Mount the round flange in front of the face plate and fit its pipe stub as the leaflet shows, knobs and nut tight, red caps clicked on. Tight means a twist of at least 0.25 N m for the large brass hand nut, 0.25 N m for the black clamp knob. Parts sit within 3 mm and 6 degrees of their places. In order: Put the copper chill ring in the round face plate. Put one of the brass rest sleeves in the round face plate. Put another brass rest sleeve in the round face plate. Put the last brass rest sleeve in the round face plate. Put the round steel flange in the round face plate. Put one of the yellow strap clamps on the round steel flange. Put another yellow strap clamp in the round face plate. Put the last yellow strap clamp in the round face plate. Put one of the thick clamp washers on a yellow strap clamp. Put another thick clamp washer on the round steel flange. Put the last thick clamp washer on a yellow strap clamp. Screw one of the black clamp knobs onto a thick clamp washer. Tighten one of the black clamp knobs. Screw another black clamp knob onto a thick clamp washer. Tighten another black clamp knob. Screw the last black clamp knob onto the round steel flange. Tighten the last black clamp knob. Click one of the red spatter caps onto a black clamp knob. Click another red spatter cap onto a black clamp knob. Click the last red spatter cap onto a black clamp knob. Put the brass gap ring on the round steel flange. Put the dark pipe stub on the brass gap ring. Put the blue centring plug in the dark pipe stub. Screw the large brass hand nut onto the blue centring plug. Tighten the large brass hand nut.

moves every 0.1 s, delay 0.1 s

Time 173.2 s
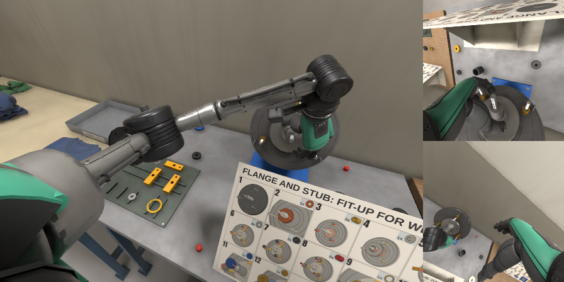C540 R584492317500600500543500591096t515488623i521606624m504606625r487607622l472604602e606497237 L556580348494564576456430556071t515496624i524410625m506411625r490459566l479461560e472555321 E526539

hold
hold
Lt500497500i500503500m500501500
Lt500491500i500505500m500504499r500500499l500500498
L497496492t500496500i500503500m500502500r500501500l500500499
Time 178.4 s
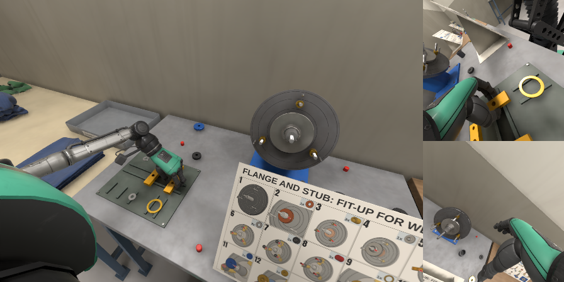C540 R584493317500600500543500591096t515488623i521606624m504606625r487607622l472604602e606497236 L463635351501600500409500542021t516469623i523433625m506433624r490460561l479460555e400567296 E526539

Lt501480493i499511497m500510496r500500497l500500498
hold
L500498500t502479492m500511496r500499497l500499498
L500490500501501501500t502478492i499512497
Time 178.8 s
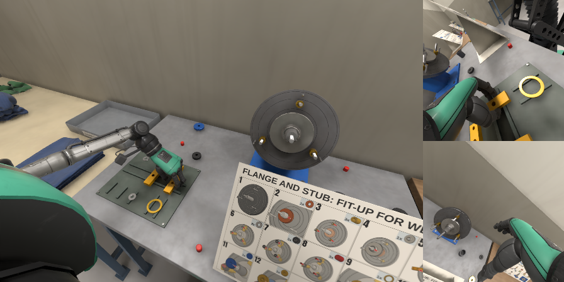C540 R584493317500600500543500591096t515488623i521606624m504606625r487607622l472604602e606497236 L463635351501600500409500542021t516469623i523433625m506433624r490460558l479460553e400567296 E526539

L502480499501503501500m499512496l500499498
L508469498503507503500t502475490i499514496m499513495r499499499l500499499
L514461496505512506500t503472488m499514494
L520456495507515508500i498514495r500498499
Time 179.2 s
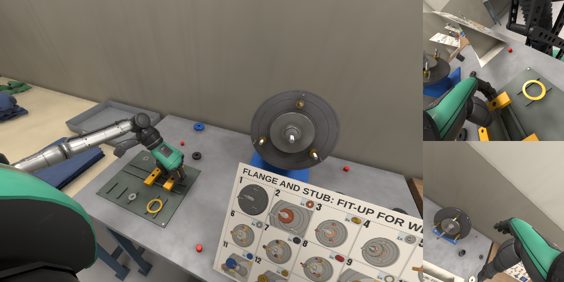C540 R584493317500600500543500591096t515488623i521606624m504606625r487607622l472604602e606497236 L466623350496600505414494551020t516469623i524433625m506434625r490458556l478459551e400563298 E526539

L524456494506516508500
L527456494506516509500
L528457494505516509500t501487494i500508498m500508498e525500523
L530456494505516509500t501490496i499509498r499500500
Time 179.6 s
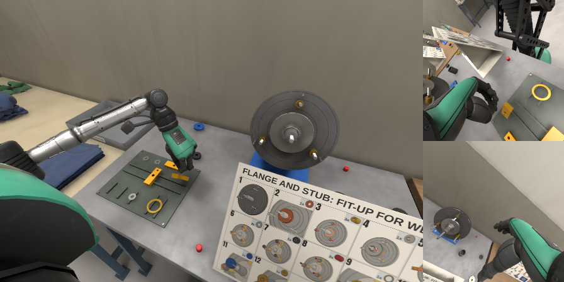C540 R584493317500600500543500590096t515488623i521606624m504606625r487607622l472604602e606497237 L476605348486598516430479568000t517449616i522442622m506446620r490457556l478459551e407563305 E526539

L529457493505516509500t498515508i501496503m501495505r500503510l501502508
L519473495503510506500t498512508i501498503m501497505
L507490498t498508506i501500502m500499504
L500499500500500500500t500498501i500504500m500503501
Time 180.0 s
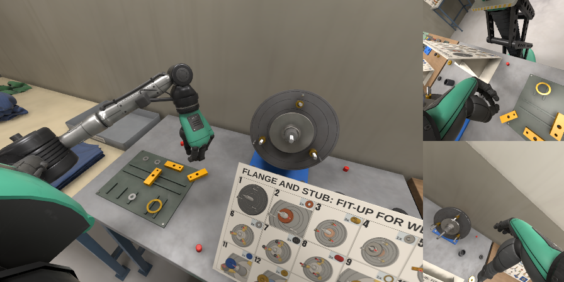C540 R584493317500600500543500590096t515488623i521606624m504606625r487607622l472604602e606497236 L484593347480595523443470576004t515461625i524440626m506443626r490460565l479461559e416562312 E526539

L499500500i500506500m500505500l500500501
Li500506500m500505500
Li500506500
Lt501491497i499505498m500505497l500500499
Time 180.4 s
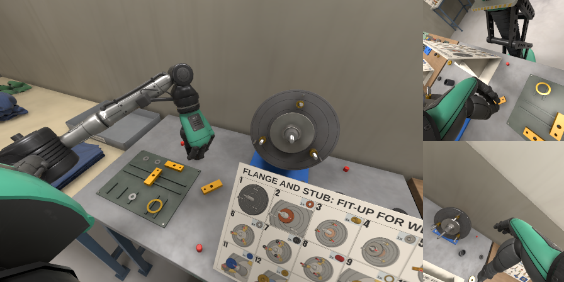C540 R584493317500600500543500591096t515488623i521606624m504606625r487607622l472604602e606497236 L484593347481595524443470576000t515458624i524447626m506448626r490460566l479461560e416562312 E526539

Lt502478491i498510495m499511494r500500497l500500497
Lr500500498l501500498
L501500500500496499500t501490497i499501500m499501499r500500498
L503502500500491498500t499520504i502480504m501476503r500500501l500500501
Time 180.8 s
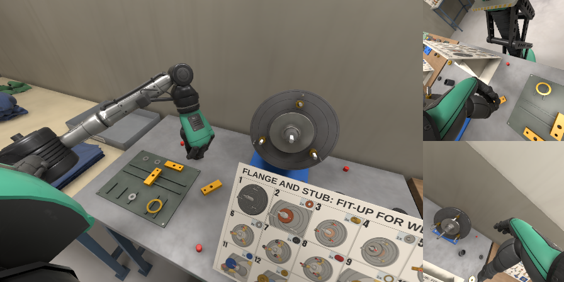C540 R584493317500600500543500591096t515488623i521606624m504606625r487607622l472604602e606497236 L484593347481595523441470575000t516454624i524447625m506449625r490460564l479461557e416562312 E526539

L506510501500486497500t500547502i501456502m501457502r500500502l500500502
L508520501500483497500t500553499i502457499m500458500
L509528501500481496500t500535497i498472496m499474498
L510531501500480495500m499488497r500500501
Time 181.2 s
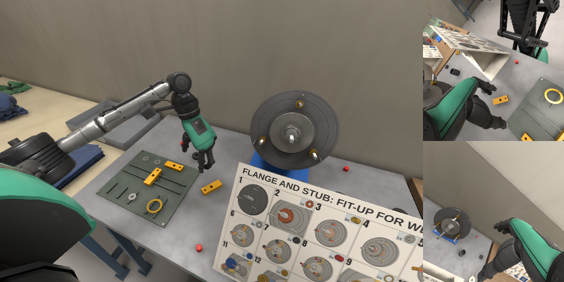C540 R584493317500600500543500591096t515488623i521606624m504606625r487607622l472604602e606497236 L487601347480596518424473559086t516505625i525404627m506403627r490460565l479461559e414565309 E526539

L509531501500480495500
L509529501500481496500
L509527501500481496500m500499500
L509524501500481495500
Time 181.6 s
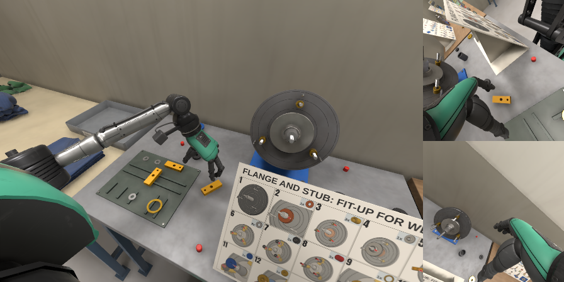C540 R584493317500600500543500591096t515488623i521606624m504606625r487607622l472604602e606497236 L491613348481598512409478535094t515509624i524401626m506398625r490460566l479461559e412569305 E526539

L507521501500480495500
L506518501500481495500
L506515501500481495500
L506511501500481495500
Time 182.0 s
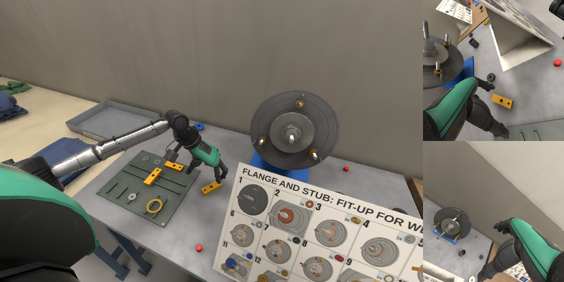C540 R584493317500600500543500591096t515488623i521606624m504606625r487607622l472604602e606497236 L494621348486599507401485508095t515509624i524401626m506398625r490460566l479461559e409572301 E526539

L505508501500481495500
L504506501500481495500
L503505501500481495500
L503505502500481495500
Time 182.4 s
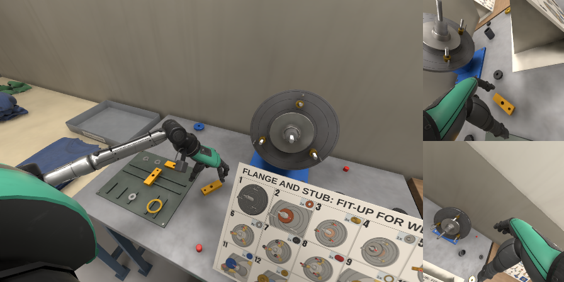C540 R584493317500600500543500591096t515488623i521606624m504606625r487607622l472604602e606497236 L496624348491600503402492481095t515509624i524401626m506398625r490460566l479461559e407573298 E526539

L503506502500481495500
L503508501500481496500
L502508500500484496500
L501508500500487497500
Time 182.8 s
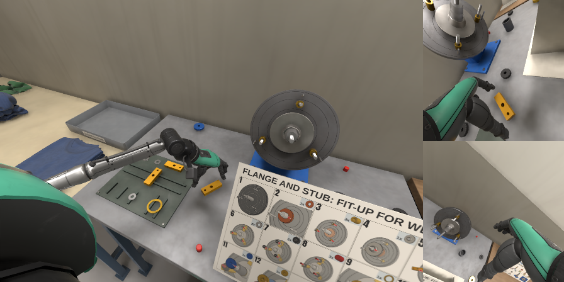C540 R584493317500600500543500591096t515488623i521606624m504606625r487607622l472604602e606497236 L497628349497600501410498456095t515509624i524401626m506398625r490460566l479461559e405575294 E526539

L500508500500491498500
L500508500500495499500
L500505500500497500500
L501503500
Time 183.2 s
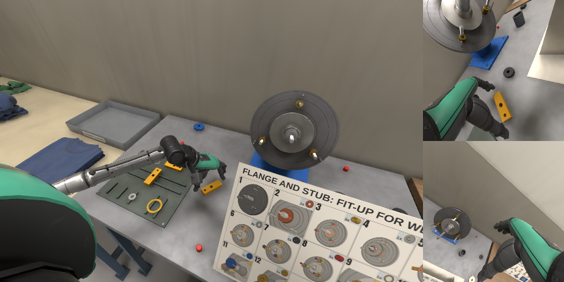C540 R584493317500600500543500591096t515488623i521606624m504606625r487607622l472604602e606497236 L497631349499600501415500447095t515509624i524401626m506398625r490460566l479461559e405577293 E526539

hold
L500500500
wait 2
L502504500500500499500t500498500i500496499m500502500
L505510500t500494500i500500499m500505500
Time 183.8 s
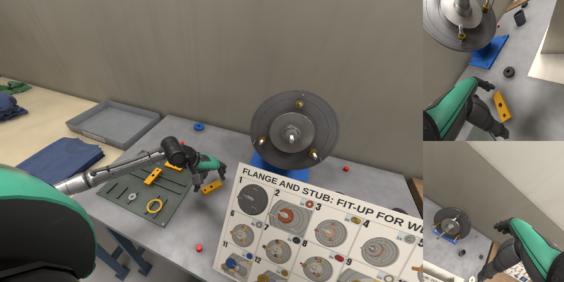C540 R584493317500600500543500591096t515488623i521606624m504606625r487607622l472604602e606497236 L498631349499600501415500447094t515509624i524401626m506398625r490460566l479461559e405577292 E526539

L504515500500499499500t500494500i500500499m500505500
L501516500t500495500i500502499m500505500
L500511500t500494500i500504499m500505500
L500506500t500494500i500505500m500505500
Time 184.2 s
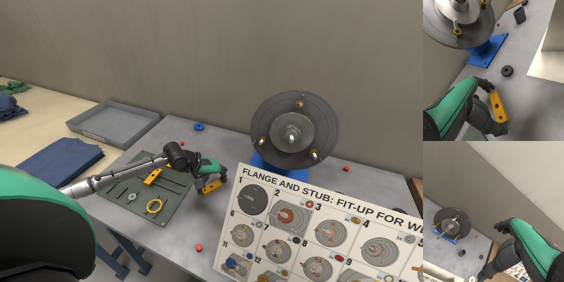C540 R584493317500600500543500591096t515488623i521606624m504606625r487607622l472604602e606497236 L499637349500600501416501446084t515501624i524402625m506404625r490460566l479461559e407580291 E526539

Lt500494500i500506500m500505500
Lt500499500i500506500m500505500
Li500506500m501500500
Lt500493500i500502500m500502500
